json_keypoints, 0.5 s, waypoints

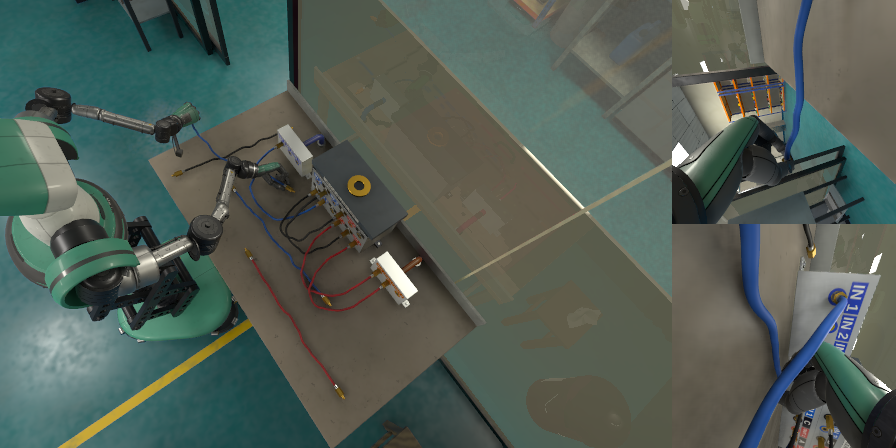R 627 -68 11, 27 -76 -59, 94 34 0, 6, tips 15 31 124, 15 62 126, 6 44 74, -10 40 66, -22 39 60. L 470 401 43, 13 80 -59, -99 16 0, 0, tips 15 -37 125, 16 -58 126, 6 -45 63, -10 -43 56, -22 -42 51. Base. Camera 299 -665 1354, 28 24 -93, 81 -58 9
{"right": {"points": [594.7, 22.8, 82.7, 615.0, -72.4, 11.3, 639.9, -63.5, 11.4], "thumb": [14.6, 31.4, 124.4], "index": [15.3, 62.0, 125.5], "middle": [6.4, 43.6, 74.1], "ring": [-10.1, 40.2, 66.2], "little": [-21.7, 39.1, 59.5]}, "left": {"points": [454.1, 305.1, 113.4, 460.2, 402.6, 43.1, 479.9, 399.3, 43.0], "thumb": [14.9, -37.0, 124.5], "index": [15.7, -57.8, 126.0], "middle": [6.4, -44.9, 62.8], "ring": [-10.2, -43.3, 55.9], "little": [-21.8, -41.7, 51.1]}, "base": [0.0, 0.0, 0.000]}

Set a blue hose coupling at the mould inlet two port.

{"right": {"points": [595.9, 21.2, 81.5, 619.1, -72.9, 10.0, 638.0, -66.2, 10.0], "thumb": [15.6, 36.8, 124.4], "index": [16.3, 56.9, 125.5], "middle": [6.4, 43.3, 73.4], "ring": [-10.1, 40.0, 65.7], "little": [-20.7, 38.8, 58.7]}, "left": {"points": [454.8, 305.0, 113.2, 460.7, 402.6, 42.9, 480.4, 399.4, 42.9], "thumb": [15.9, -51.0, 119.5], "index": [17.7, -44.7, 120.9], "middle": [6.4, -45.0, 63.1], "ring": [-10.7, -42.6, 56.1], "little": [-21.4, -40.9, 51.8]}, "base": [0.0, -0.2, 0.000]}
